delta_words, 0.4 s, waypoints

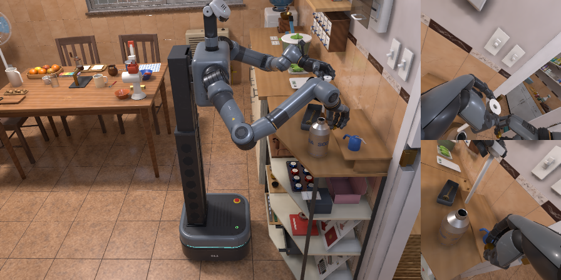R 477 789 1233, 1 100 0, 80 -1 60, 13, tips 17 34 123, 25 62 124, 6 63 124, -14 59 121. L 475 645 1393, 9 30 -95, -97 -18 -16, 14, tips 15 -25 123, 25 -66 125, 6 -45 64, -14 -43 57. Base. Camera 1036, -4 56 83, 100 6 0

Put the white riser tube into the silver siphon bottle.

R right 0 tipaway 0 close 13t504525490i499483493m500493497r500500500 L left 9 near 16 tipaway 0 close 14t509463486i497536482m500500500r500500500 B500500500
